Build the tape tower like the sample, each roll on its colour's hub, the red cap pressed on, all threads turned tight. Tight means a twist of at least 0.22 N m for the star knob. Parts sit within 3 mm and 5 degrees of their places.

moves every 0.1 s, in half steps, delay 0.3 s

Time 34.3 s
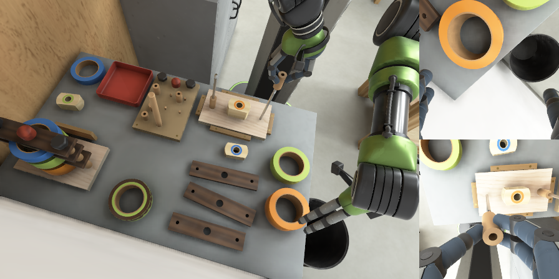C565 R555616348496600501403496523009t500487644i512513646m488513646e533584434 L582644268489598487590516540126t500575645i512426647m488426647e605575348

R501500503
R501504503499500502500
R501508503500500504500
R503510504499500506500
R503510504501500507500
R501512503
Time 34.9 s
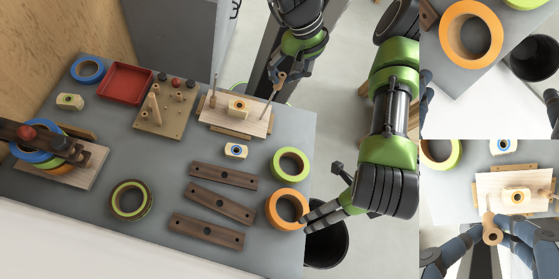C565 R555617347495600501403495523009t500487644i512513646m488513646e533584434 L582644268489598487590516540126t500575645i512426647m488426647e605575348

R501512503
R499512502499500502500
R500512504
R500512504
R501512503
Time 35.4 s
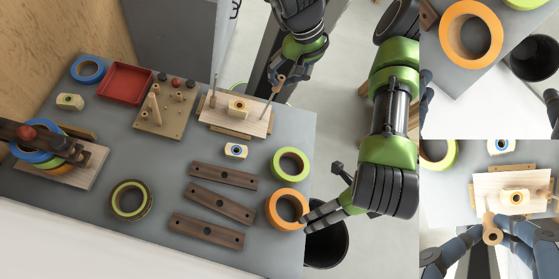C565 R555620347492600502403492523009t500487644i512513646m488513646e533584434 L582644268489598487590516540126t500575645i512426647m488426647e605575348

R499510502
R499510502
R499510502
R501512503
hold
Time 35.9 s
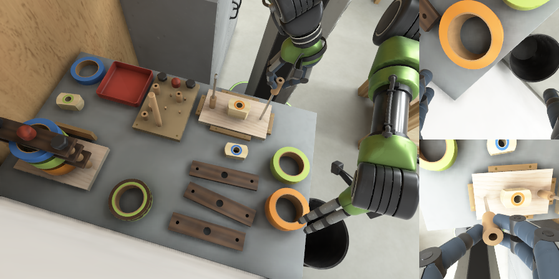C565 R555622347491600501403491523009t500487644i512513646m488513646e533584435 L582644268489598487590516540126t500575645i512426647m488426647e605575348

Rt500516493i500483492m500483492
hold
hold
R498520504t500514495i500486494m500486494
R499542502503500499500t500511496i500488495m500488495
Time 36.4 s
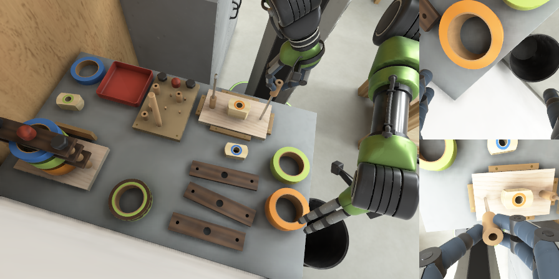C565 R555624347492600501403491523009t500487644i512513646m488513646e533584435 L582644268489598487590516540126t500575645i512426647m488426647e605575348

R497560501515500496500t500510497i500489496m500490496
R499562497528500493500t500509497i500490496m500491497
R500560496538500489500t500508498i500491497
R500560496543500489500i500492497m500492497
R498558495545500490500t500507498
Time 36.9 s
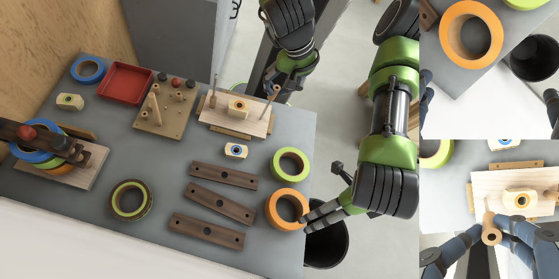C565 R555632347493599508403492523010t500486645i512513646m488513646e533584433 L582643268489598487590516540126t500575645i512426647m488426647e605575348

R500558496542500491500
R499564497533500491500i500493497
R500570500522500495500
R501572503512500497500t500506498
R501568503
